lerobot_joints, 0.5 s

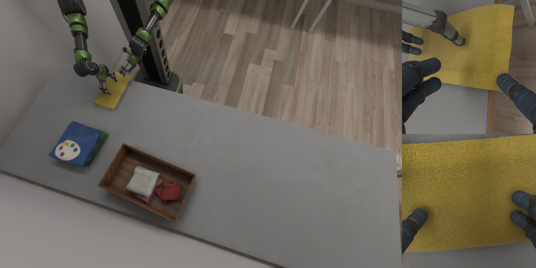R joints -30 6 75 21 -110 31, 384 -1 817, 8 6 -99, 100 0 8, 90, tips 0 -54 146, 12 53 147, -12 53 147. L joints -16 -34 108 26 -74 -12, 275 66 847, 53 -53 -67, -79 0 -62, 59, tips 0 39 145, 12 -38 147, -12 -38 147. Torso joints 762. Base. Camera 887 733 1835, -33 -9 -94, -28 96 1
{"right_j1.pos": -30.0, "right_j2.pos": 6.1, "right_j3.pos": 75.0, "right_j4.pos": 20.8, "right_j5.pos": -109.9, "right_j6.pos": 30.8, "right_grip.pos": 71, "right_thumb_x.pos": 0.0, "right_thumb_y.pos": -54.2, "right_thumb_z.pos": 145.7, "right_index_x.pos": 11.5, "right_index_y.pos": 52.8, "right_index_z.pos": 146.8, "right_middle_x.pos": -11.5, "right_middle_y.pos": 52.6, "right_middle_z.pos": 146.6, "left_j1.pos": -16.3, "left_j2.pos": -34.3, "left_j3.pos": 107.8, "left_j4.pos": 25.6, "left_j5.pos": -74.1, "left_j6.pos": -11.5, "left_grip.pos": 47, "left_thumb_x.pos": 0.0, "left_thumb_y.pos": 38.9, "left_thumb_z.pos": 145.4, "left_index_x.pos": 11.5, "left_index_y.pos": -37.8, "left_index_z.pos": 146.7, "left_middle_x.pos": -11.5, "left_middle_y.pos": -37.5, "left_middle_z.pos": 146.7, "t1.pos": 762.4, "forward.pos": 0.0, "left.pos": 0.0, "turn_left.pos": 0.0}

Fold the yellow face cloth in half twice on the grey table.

{"right_j1.pos": -22.0, "right_j2.pos": -5.0, "right_j3.pos": 88.9, "right_j4.pos": 24.5, "right_j5.pos": -105.1, "right_j6.pos": 14.6, "right_grip.pos": 49, "right_thumb_x.pos": 0.0, "right_thumb_y.pos": -38.9, "right_thumb_z.pos": 145.7, "right_index_x.pos": 11.5, "right_index_y.pos": 38.8, "right_index_z.pos": 146.8, "right_middle_x.pos": -11.5, "right_middle_y.pos": 38.1, "right_middle_z.pos": 146.6, "left_j1.pos": -16.2, "left_j2.pos": -34.3, "left_j3.pos": 107.7, "left_j4.pos": 25.6, "left_j5.pos": -74.1, "left_j6.pos": -11.6, "left_grip.pos": 48, "left_thumb_x.pos": 0.0, "left_thumb_y.pos": 39.1, "left_thumb_z.pos": 145.4, "left_index_x.pos": 11.5, "left_index_y.pos": -38.1, "left_index_z.pos": 146.8, "left_middle_x.pos": -11.5, "left_middle_y.pos": -37.9, "left_middle_z.pos": 146.8, "t1.pos": 762.4, "forward.pos": -0.1, "left.pos": 0.0, "turn_left.pos": 0.0}
